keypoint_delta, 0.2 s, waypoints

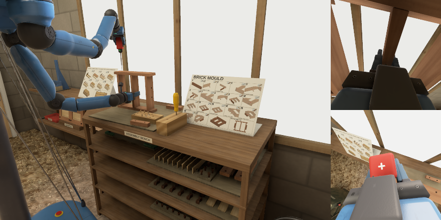R -315 -15 1561, 4 69 72, 100 2 -6, 46. L -215 332 1480, 54 0 84, -84 0 54, 22. Base. Camera 455, -1 30 95, 100 3 0

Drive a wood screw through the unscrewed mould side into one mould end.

R499501500509500499490500501 L499500499519499488482499512 B500500500
